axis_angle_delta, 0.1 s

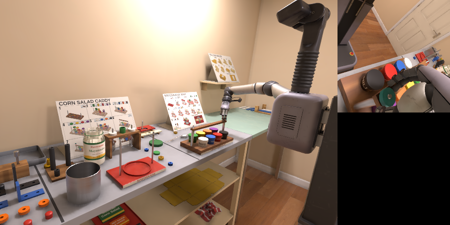R 511 -293 1003, 0 1 -100, -33 94 1, 38, tips 12 14 105, 20 64 105, 5 64 105, -8 34 55. Base. Camera -135 873 1317, 70 -68 -23, -68 -73 6

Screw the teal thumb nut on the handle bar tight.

position: 0.0 0.0 0.0; rotation: -0.70 0.42 -0.58 0.2; gripper: 3.1; thumb: 0.0 0.6 0.0; index: 0.0 -0.5 0.0; middle: 0.0 -0.4 0.0; ring: 0.0 0.0 0.0
base: 0.0 0.0 0.0
